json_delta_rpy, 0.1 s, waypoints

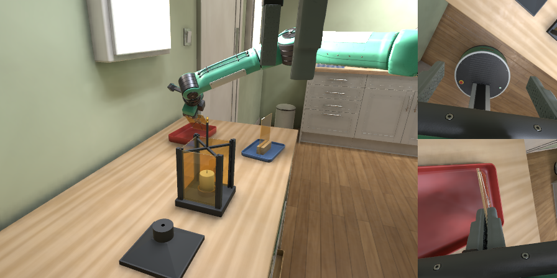R 656 -749 103, -11 -70 -71, -37 -63 68, 2. L 576 50 403, 0 0 -100, 0 -100 0, 110. Camera 686 373 434, -7 -93 -37, -100 7 1

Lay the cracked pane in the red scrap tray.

{"right": {"position": {"x": -0.1, "y": 0.7, "z": 0.7}, "rotation": {"roll": 0.6, "pitch": -0.3, "yaw": -0.3}, "grip": 0.37}, "left": {"position": {"x": -0.1, "y": 0.6, "z": 0.0}, "rotation": {"roll": -0.1, "pitch": -0.1, "yaw": 0.0}}}
